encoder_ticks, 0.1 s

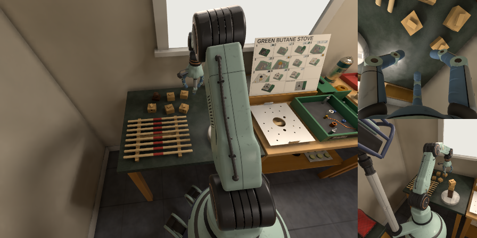R joints 48 36 80 9 58 -4, 374 -425 126, 0 1 -100, 67 -74 -1, 61, tips 0 -39 146, 34 19 146, -34 19 146. Torso joints 220. Base. Head -52 51. Camera 22 150 682, 39 -49 -78, -79 -62 0
2591,2454,2962,2149,2707,1997,61,0,-39,146,34,19,146,-34,19,146,220,0,0,2048,1457,2629

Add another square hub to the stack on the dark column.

2568,2542,2859,2151,2711,2105,61,0,-38,146,34,19,146,-33,19,146,220,0,0,2048,1457,2629
